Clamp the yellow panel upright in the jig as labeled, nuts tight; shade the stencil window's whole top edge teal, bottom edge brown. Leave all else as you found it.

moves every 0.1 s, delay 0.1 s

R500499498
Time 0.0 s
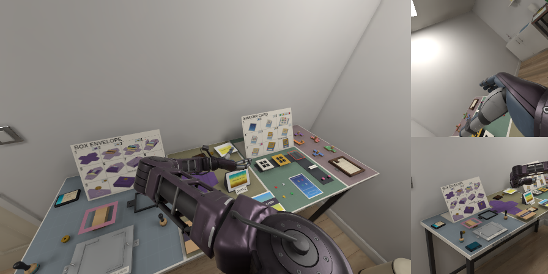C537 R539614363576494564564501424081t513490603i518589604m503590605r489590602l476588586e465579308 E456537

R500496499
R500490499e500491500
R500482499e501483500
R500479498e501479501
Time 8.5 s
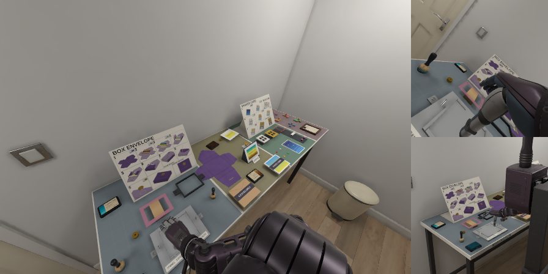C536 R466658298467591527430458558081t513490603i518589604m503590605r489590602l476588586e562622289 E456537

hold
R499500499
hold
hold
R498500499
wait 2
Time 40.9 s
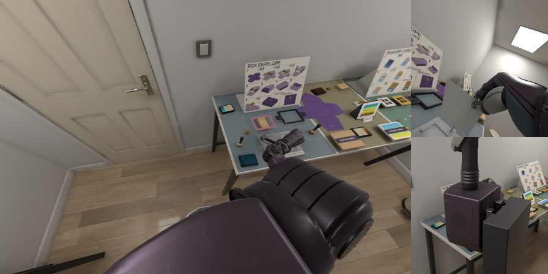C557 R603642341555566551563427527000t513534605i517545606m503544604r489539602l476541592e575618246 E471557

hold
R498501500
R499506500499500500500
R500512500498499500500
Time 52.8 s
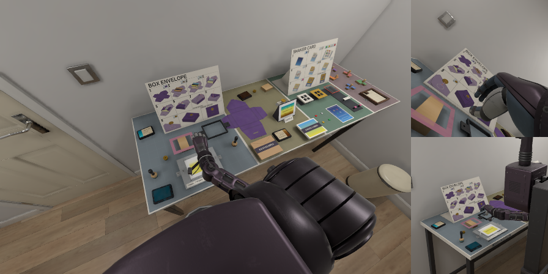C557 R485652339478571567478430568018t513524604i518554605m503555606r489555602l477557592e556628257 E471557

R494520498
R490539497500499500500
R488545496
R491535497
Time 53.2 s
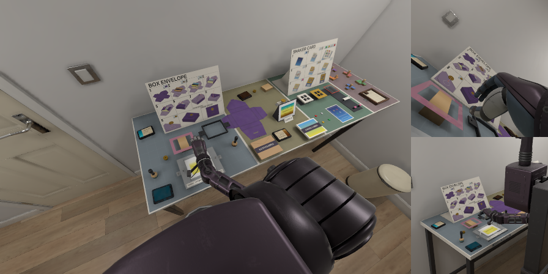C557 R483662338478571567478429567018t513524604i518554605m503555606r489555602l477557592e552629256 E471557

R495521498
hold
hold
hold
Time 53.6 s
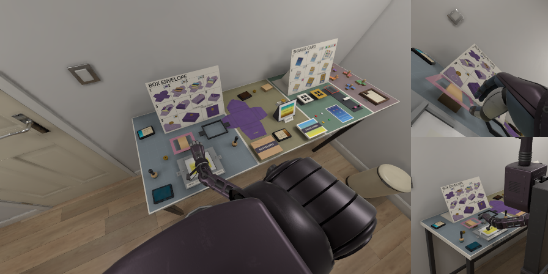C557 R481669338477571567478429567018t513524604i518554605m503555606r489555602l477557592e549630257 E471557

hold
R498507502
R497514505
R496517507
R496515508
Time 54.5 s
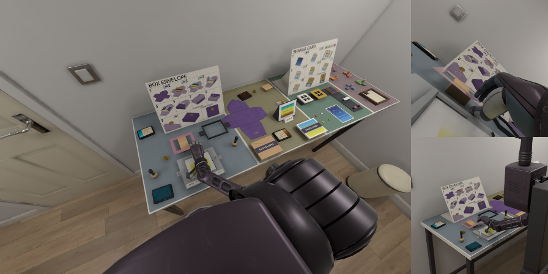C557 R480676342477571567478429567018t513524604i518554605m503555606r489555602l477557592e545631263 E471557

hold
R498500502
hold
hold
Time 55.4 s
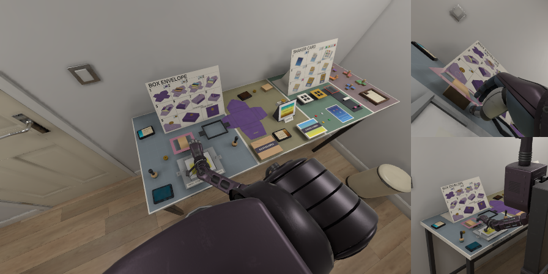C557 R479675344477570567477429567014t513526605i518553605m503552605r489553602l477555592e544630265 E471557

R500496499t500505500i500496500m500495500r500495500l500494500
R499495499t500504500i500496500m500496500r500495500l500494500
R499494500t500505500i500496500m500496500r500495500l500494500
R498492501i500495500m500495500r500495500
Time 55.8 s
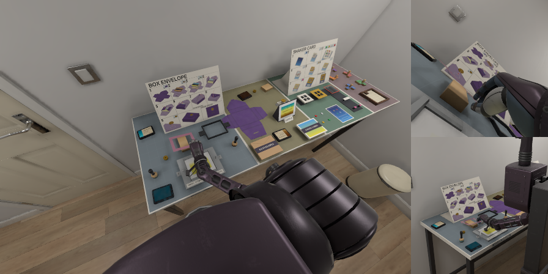C557 R479673344477570567477429567003t513531605i518548605m503546605r489547602l477547592e545630264 E471557

R498491502t500503499i500498500m500500499r500496500l500497500
R498489503t500506497i500497498m500500499
R498486503
R498483503t500507498i500495498m500497500r500497500l500497500
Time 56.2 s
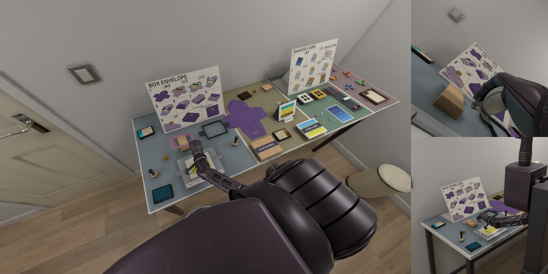C557 R479669345477570567477429567000t513534604i518547605m503545605r489542602l476544592e545630263 E471557

R498479504t500505499
R497474506
R496468508
R497465506e506498506
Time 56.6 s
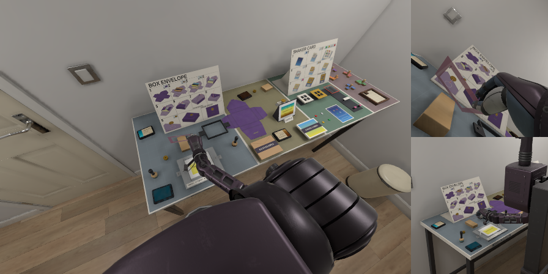C557 R478661347477571567477429567000t513535604i518546605m503543605r489540603l476541592e546630262 E471557

R505468495500499498500
R514476482500498496500
R523487469500497494500
R527495462500496494500
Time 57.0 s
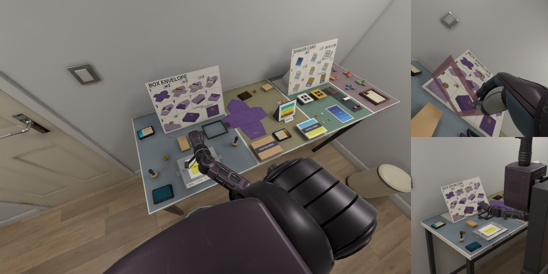C557 R481650343478572566473430567000t513535604i518545605m503543605r489540603l476541592e552629262 E471557

R529501460499496493500e540484476
R529503461499496493500e539482477
R528504462499496494500e536480476
R526505465500496495500
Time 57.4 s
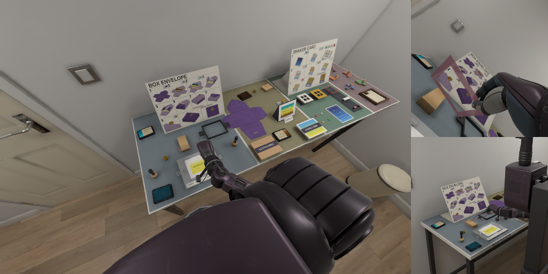C557 R493650328481574564463434566000t513535604i518545605m503543605r489540603l476541592e566623253 E471557

R520508472500497495500
R514511480500498496500
R507509490
hold
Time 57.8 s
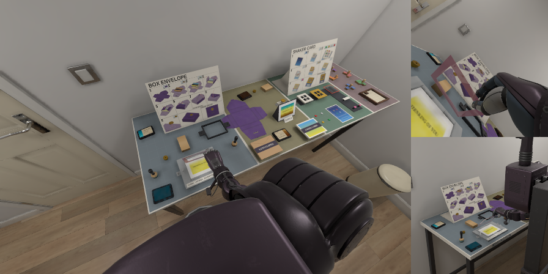C557 R501653318483575563457436564000t513535604i518545605m503543605r489540603l476541592e575617244 E471557

hold
hold
hold
Ri499497499m500498499r501498499
hold
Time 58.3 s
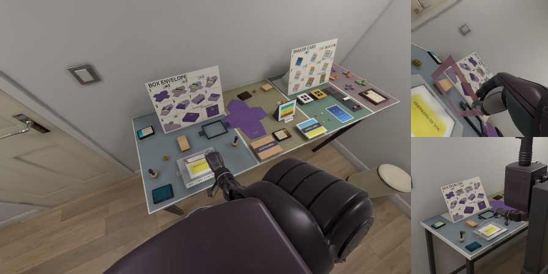C557 R501653317483575563457436564000t513535604i518545605m503543605r489540603l476541592e576617243 E471557

hold
R498500500
hold
hold
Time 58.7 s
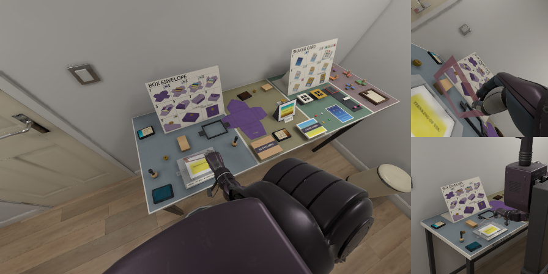C557 R501653317483575563457436564000t513535604i517546605m503543605r490539602l476541592e576617243 E471557

hold
R498504501501498496500t501508497i500494498m501497498r499500500
R497508502502496493500t501510497i500493498
R496511502503496490500
R497512502503496491500r501499500
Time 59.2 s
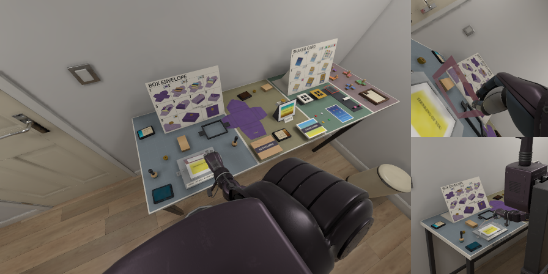C557 R501655318485575564452438562000t513535604i518545605m504542605r489540602l476541592e575617244 E471557

R497509502
R498505502500499498500r501498499
R498503501500500499500
R498503501t500507497i499495498m500498499
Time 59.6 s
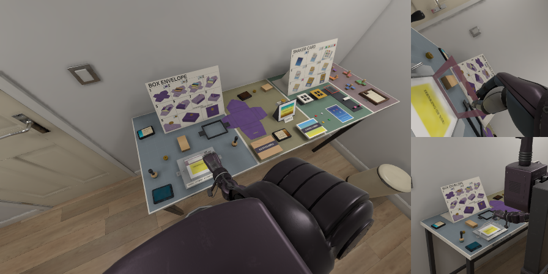C557 R500658319488575565446440559000t513536604i518545605m504543605r490539602l476541592e574618246 E471557

Rt500502499i500498499m500499499r500500501
Rt500499500i500501500m500501500r500502501l500501500
Rt500497500i500503500m500504500r500504500l500504500
Rt500495500i500505500m500506500r500507500l501504500
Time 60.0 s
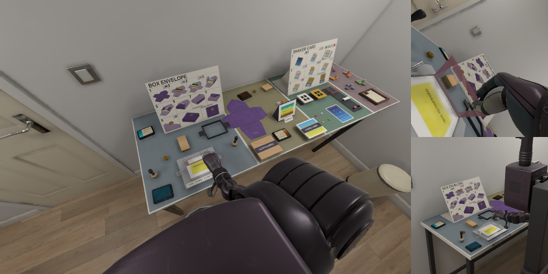C557 R500659319489575566446440559000t513534604i518546605m504543604r490540603l476541592e574618246 E471557

Rt500492500i500507500m500508501r500512500l500512500
Rt500494500i500505500l500511500
Ri500502500l500508500
R499500500499500500500t500497500i500502500m500504500r500505499l500505500
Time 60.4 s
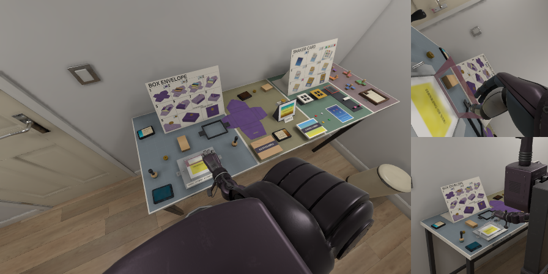C557 R500659319489575566446440559012t513527604i518553605m504551605r490551603l477553592e574618246 E471557

R499501500497500501500
R498502499495500502500t499496500i500503500m500504500r500504500l500504500
R499505498494499503500
R500507496494499503500t500495500i500504500m500504500r500504500l500504500
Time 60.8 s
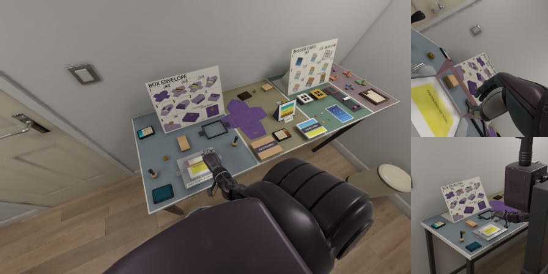C557 R500660319487577562447442561018t513524604i518555605m504555605r490556602l477557592e574618247 E471557

R502509496493500503500t500497500
R502510496493500504500t500495500i500505500m500505500r500504500l500505500
R501511497493500504500t500497500m500503500r500503500
R501511497493499504500t500496500i500504500m500504500r500504500l500505500
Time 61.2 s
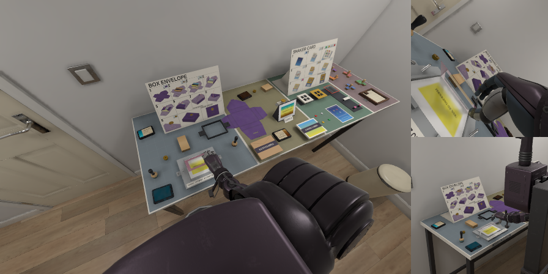C557 R500663317483582555449445566027t513520604i518559605m504559605r490560602l477561592e576617247 E471557

R500511499493499503500t500497500
R500512499493499503500t500496500i500504500m500504500r500504500l500504500e504498509
R500511500493500503500
R500511500493500503500t500496500i500503500m500503500r500504500l500503500
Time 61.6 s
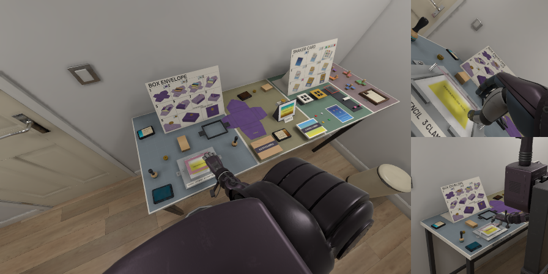C557 R501668316478586547451449571035t512516604i518564605m504563605r490564602l477566592e577617249 E471557

R500510501494500502500
R499509501495500502500
R500505499m500501500
R500502497
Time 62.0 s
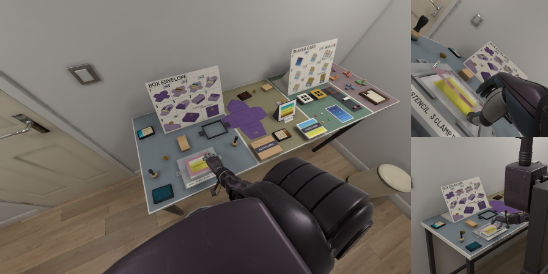C557 R501672316475588540453453575040t512513604i518566605m504566605r489567602l477568592e577617251 E471557

R501500494
R501500494
R502500493
R502500492
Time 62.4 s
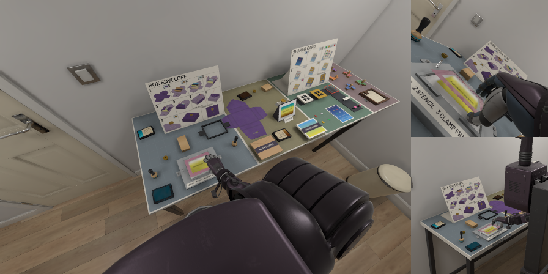C557 R502672314475588540453453575041t512512604i518566605m504566605r489567602l477568592e577617250 E471557

R503500490
R504500490
R503497492
R501493495t500494500i500506500m500506500r500505500l500505500
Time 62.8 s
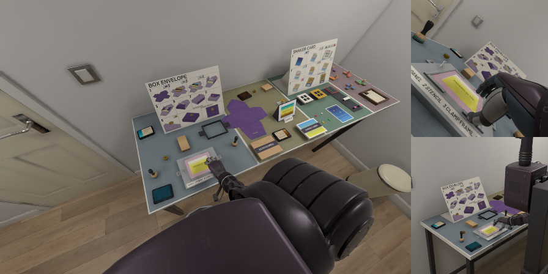C557 R504672310475588540453453575041t512513604i518566605m504566605r489567602l477568592e578615246 E471557

R500486499t500485500i500515500m500515500r500514500l501511498
R499482504499500500500t500495500i500505500m500505500r500505500l500504499
R500480514497502498500t500487500i500512500m500512500r500512500l500510496
R501482524494505497500t500487499i500513499m500513500r500511500l500510496
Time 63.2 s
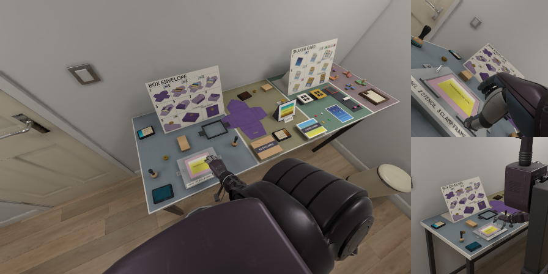C557 R504666310475589539453454575059t512503604i518575606m504576605r489576602l477575591e581613247 E471557

R502483533492506496500
R502485534491506495500r500507500l500506497
R501490524494504496500r500504500
hold
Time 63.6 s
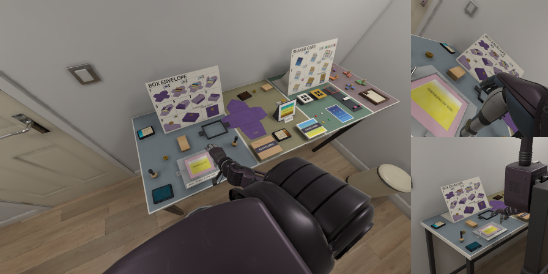C557 R505660322483594531457465583081t512490603i518589604m503589606r489588602l477586587e584611262 E471557

hold
hold
hold
hold
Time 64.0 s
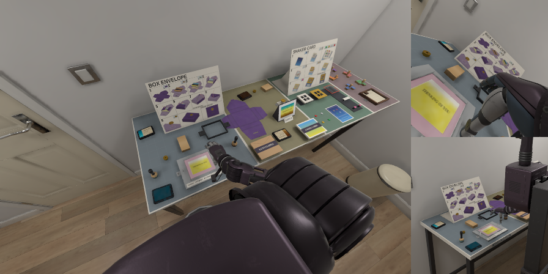C557 R505660323484594531457466584081t512490603i518589604m503589606r489590602l476588586e584611266 E471557

Rt501497499i500504498m500502499
Rt501490495i500511494m500508496r500504498l500502499
Rt500484491i500517489m500514492r500510494l499506496
Rt499483488i499516488m500514490r500517488l498513489
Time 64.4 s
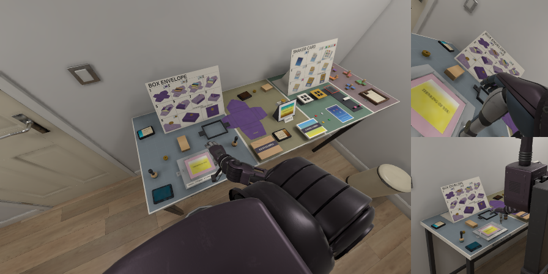C557 R505660323484594531457466584081t513484601i518595601m503594603r489592602l476589585e584610265 E471557

Rt500488490i500512490m500513489l498514487
Rm500509492l499510490
Rt500497497i500503498r500506495
Rl500503496
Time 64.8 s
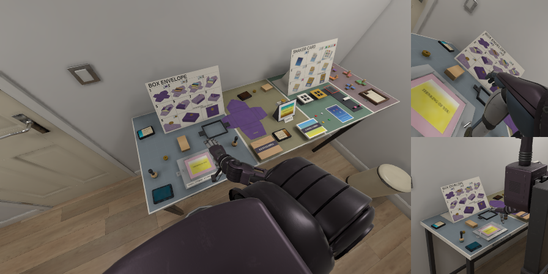C557 R505660323484594531457466584081t513470590i518610590m503609592r489607591l475601574e584610265 E471557

R499501503t500502502i500496504m500497503r500499501l500500499
R501505521497501498500t500502502i500499501m500500501r500497503e498497522
R503509541493502497500t500505504i500498502m500499501e495494540
R504511554491502496500t500502501i500499501e491492549
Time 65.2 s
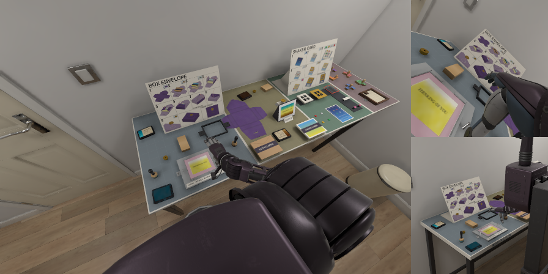C557 R506661328486595529457468585081t513471591i518608592m503609593r489607591l476600575e583610268 E471557

R505512556491502496500t500502501i500496502m500498501
R505512555491502495500t500499500i500498501m500497502
R505512553491502495500t500500501i500498501m500499500
R504512554491502495500t500504502i500497502m500499500
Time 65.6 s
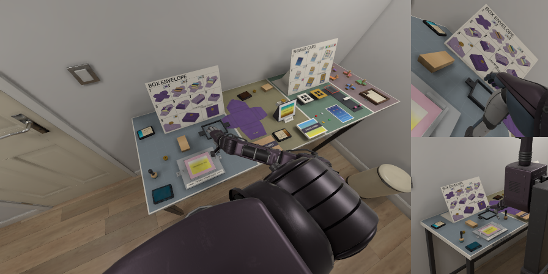C557 R508666349492598517458482589081t513473593i518605593m503607593r489607592l476600576e578608286 E471557

R504512553491502496500t500500499i500501500
R504510548492501496500t500503501i500499500m500499501
R504509541493501497500t500505503i500498501m500498502
R503511532495501497500t500507505i500496502m500498502
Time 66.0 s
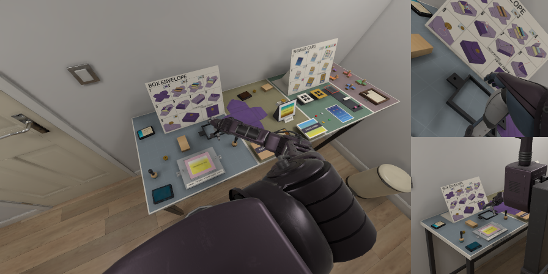C557 R511671368498600505459495591081t513475593i518604594m503606593r489607592l476600575e569605300 E471557

R502511525496501498500m500498501
R501508514t500495497i500503498m500501500
Ri500504498
Rt500493496
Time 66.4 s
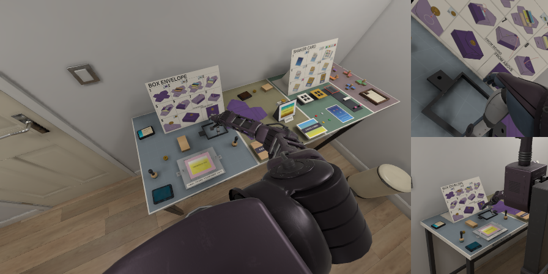C557 R512675377500600500460500592081t513478596i518603595m503605595r489607592l476601575e560604308 E471557

hold
hold
hold
hold
hold
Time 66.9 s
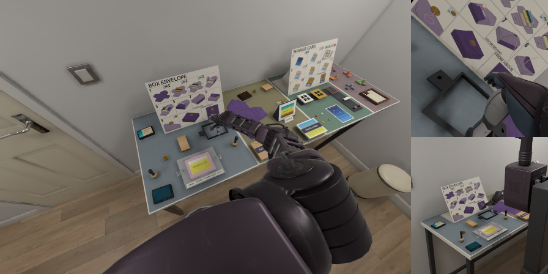C557 R512675377500600500460500592081t513473593i518605594m503606595r489607592l475601575e560604308 E471557

R500499498
hold
R500499498
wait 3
R499508498500501500500
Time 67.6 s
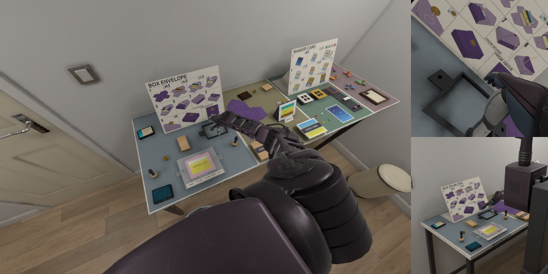C557 R512675377500600500460500592081t513473593i518605594m503606595r489607592l475601575e560604307 E471557

R500516498
R500518498
R499512499
hold
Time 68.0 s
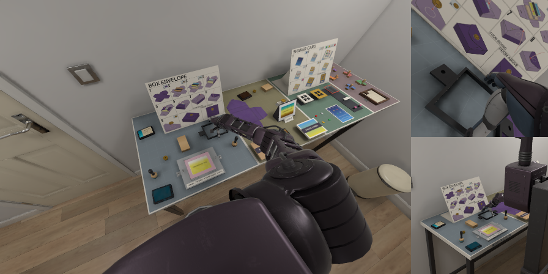C557 R512680376500600500461500592081t513473593i518605594m503606595r489607592l475601575e558606307 E471557

hold
R500499499
Rt500505503i500495504m500495504r500495504l501495505
hold
Ri500495504m500495504r500494504l501495505
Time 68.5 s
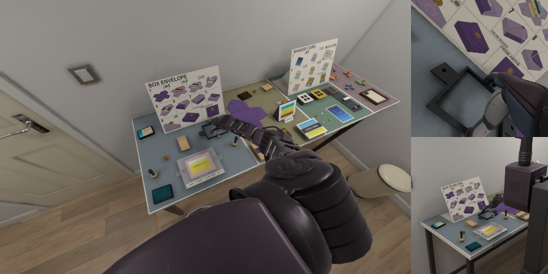C557 R512681376500600500461500592081t513475595i518603595m503604597r489604593l476599577e557606307 E471557

Rt500502502i500494504m500494504r500494504l500495504
Ri500494504r500494504l500495504
Rt500498499i500498501m500493504r500495503
Rt500497497m500492503r500494503l500496503
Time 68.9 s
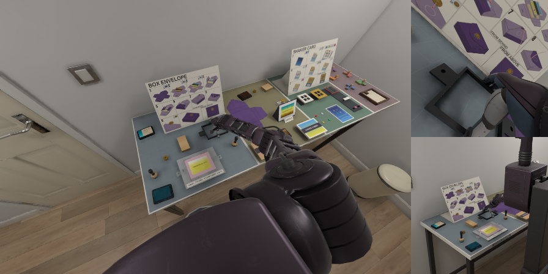C557 R512681377500600501461499592081t513477597i518598599m503601600r489598598l476592583e557606307 E471557

Rm500492504r500498501l500494504
Rm500492504l500494504
Rm500492504r500501499
Rt500499499m500490503l500497502
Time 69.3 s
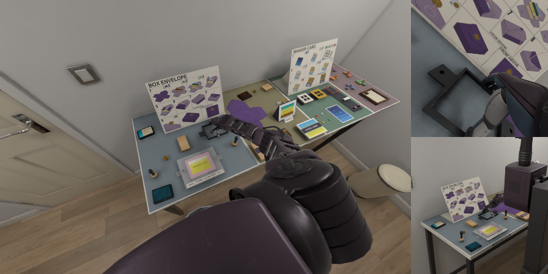C557 R512680377499600501461499592081t513474594i518598599m503600602r489595600l476586587e557606307 E471557

Rm500489503l500496502
hold
Rt500499499m500490503r500501500l500497502
Rt500499499
Rt500499499l500497501
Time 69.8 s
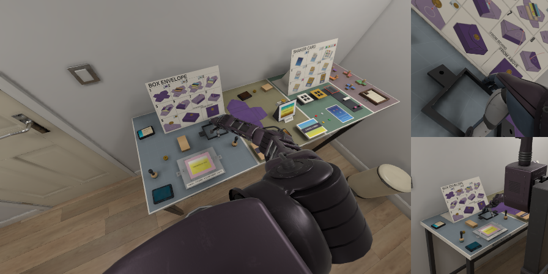C557 R512680377499600501461498592081t512473592i518598599m503598602r489596599l476582589e557606307 E471557

Rt500499499i500499500m500496500
Rt500502502i500497501m500495501r500499500l500509495
Rt500506504i500495502m500493501r500498501
Rt500508505i500494502m500492502
